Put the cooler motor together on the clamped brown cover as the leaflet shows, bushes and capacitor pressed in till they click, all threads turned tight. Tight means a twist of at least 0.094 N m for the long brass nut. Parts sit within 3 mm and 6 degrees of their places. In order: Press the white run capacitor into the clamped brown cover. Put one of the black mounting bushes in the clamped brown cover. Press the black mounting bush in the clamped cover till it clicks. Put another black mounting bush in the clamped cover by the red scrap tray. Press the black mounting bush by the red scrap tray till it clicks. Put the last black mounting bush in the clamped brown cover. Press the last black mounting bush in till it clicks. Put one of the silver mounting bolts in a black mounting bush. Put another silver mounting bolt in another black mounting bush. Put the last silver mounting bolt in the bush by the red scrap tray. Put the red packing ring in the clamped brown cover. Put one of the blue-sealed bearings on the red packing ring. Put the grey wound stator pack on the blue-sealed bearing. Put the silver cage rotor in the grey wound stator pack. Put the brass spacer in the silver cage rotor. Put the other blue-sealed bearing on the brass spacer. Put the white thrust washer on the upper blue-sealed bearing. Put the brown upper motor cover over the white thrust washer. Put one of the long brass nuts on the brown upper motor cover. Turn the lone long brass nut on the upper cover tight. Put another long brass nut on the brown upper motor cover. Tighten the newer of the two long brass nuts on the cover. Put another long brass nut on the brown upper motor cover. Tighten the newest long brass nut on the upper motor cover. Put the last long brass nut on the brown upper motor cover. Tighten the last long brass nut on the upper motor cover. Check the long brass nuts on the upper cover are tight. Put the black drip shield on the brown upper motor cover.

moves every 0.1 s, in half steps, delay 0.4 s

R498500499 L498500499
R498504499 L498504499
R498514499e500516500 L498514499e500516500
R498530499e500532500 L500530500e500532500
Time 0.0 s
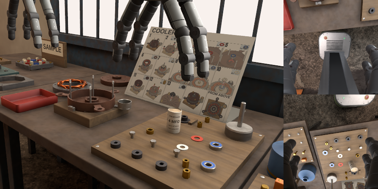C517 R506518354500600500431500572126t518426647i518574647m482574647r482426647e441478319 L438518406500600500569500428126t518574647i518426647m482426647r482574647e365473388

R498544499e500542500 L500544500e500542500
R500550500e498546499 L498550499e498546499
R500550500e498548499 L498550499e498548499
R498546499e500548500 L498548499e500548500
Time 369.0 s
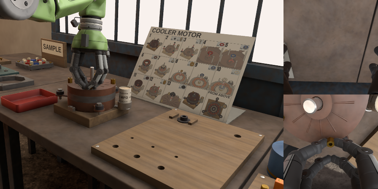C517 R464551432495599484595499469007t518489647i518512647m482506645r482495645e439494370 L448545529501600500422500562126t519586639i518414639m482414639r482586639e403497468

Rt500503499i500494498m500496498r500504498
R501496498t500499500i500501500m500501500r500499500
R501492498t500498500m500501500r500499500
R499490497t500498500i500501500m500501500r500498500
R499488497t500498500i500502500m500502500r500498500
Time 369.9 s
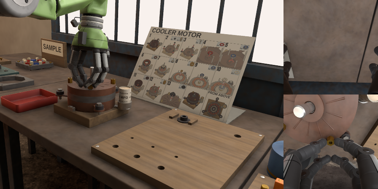C517 R464549432494599484594500465013t518485647i518515647m482508646r482492646e439493370 L448545529501600500422500562126t519586639i518414639m482414639r482586639e403497468

R513498500500384500500e493516491
R512502502498382499500
R511500506498382499500r500499500
R509498510500382500500
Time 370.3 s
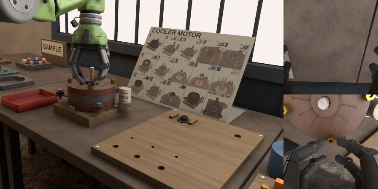C517 R466548432502599483599500510022t518481647i518519647m482516646r482483646e439496371 L448545529501600500422500562126t519586639i518414639m482414639r482586639e403497468

R507500511500382500500
R502500511500382500500
R498498512500382500500
R496498511500382500500
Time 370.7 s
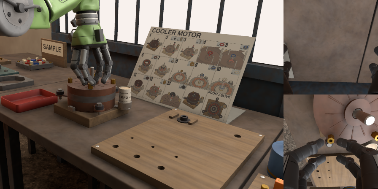C517 R469548434515598490556500583022t518481646i518519647m482519646r482482647e437501368 L448545529501600500422501562126t519586639i518414639m482414639r482586639e402496467

R494500511500382500500
R490500509500382500500
R489498507500382500500
R486498504500382500500
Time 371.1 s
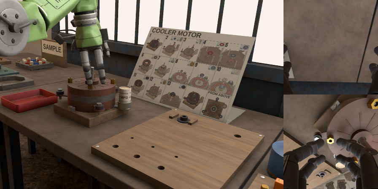C517 R469548437517598505472500596022t518481646i518519647m482519646r482481647e436509365 L448545529501600500422500562126t519586639i518414639m482414639r482586639e403496468

R485500501500382500500
R485500499501382498500
R485500495501380498500
R486498493500382500500
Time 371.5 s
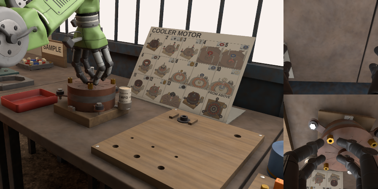C517 R467548440507598516408500540022t518481646i518519647m482519646r482481647e436513363 L448545529501600500422500562126t519586639i518414639m482414639r482586639e402496467

R489500490498384499500
R491498488500384500500
R493500485500382500500
R495510483500384500500
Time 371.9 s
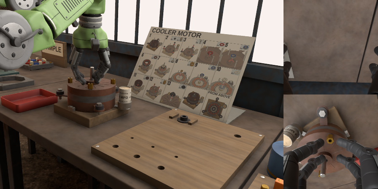C517 R463548440492598516411501454022t518481646i518519647m482519646r482481647e438515364 L448545529501600500422500562126t519586639i518414639m482414639r482586639e402496467

R497518484500392500500
R500514489500432500500
R500504494500474500500
hold
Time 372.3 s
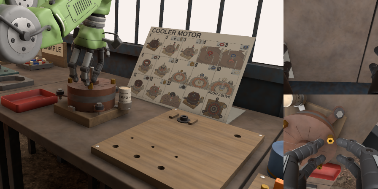C517 R461549437483599502490500401022t518481646i518519647m482519646r482481647e440512369 L448545529501600500422500562126t519586639i518414639m482414639r482586639e402496467

hold
R499500497
hold
Rt500504500i500494500m500495500r500505500
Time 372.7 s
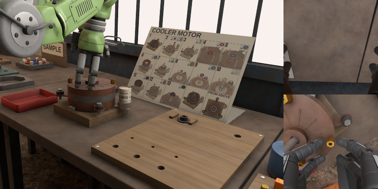C517 R461551435483598497520500402022t518481646i518519647m482519646r482481647e441510370 L448545529501600500422500562126t519586639i518414639m482414639r482586639e402496467

hold
R499500497t500504500i500494500m500495500r500505500
Rt500504500i500494500m500495500r500505500
Rt500504500i500494500m500495500r500505500
Rt500502500i500499499m500495500r500505500
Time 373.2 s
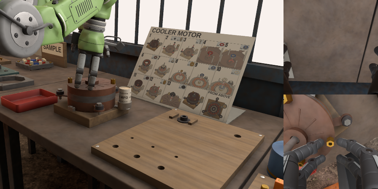C517 R461551435483598497520500402017t518483646i518516647m482517647r482483647e441510370 L448545529501600500422500562126t519586639i518414639m482414639r482586639e402496467

Rt500499500m500495500r500505500
Rm500495500r500505500
Rt500502499i500497499m500499499r500501499
Rt500507497i500490496m500493496r500507496
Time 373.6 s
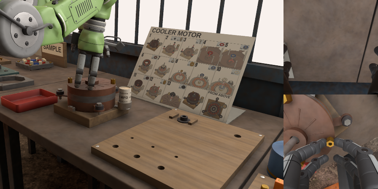C517 R461551435483598497520500402010t518486647i518512648m482511647r482489647e440510370 L448545529501600500422500562126t519586639i518414639m482414639r482586639e402496467

R499498502500526500500t500512496i500483493m500486493r500514493
R497498508500572500500t500514494i500479490m500482491r500518491
R500498511500606500500r500517491
R504498512500616500500i500479490
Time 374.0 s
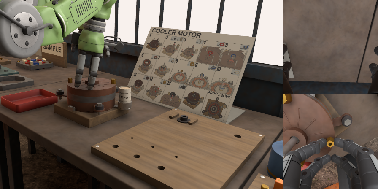C517 R461551435483598497520500402010t518486646i518513647m482507646r482493646e440510370 L448545529501600500422500562126t519586639i518414639m482414639r482586639e402496467

R507498511501618498500
R508498507501618498500
R511498506500618500500
R512498502500616500500
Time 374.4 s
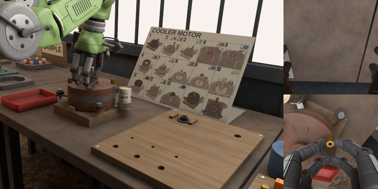C517 R461551438484598506464500407007t518488646i518511646m482505645r482495645e440511368 L448545529501600500422500562126t519586639i518414639m482414639r482586639e402496467

R513498498501618498500
R514498496501618498500
R513498492500616500500
R512498489502618501500
